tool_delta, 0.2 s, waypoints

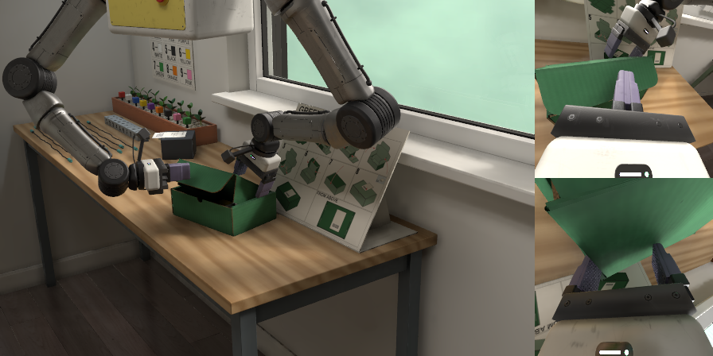R -59 534 1593, -32 90 30, -64 -44 63, 80. L -220 485 1542, 95 3 31, 31 0 -95, 0. Base. Camera 1421, -1 31 95, 100 3 0

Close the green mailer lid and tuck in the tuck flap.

R501498508499500499501 L493499515500500500501
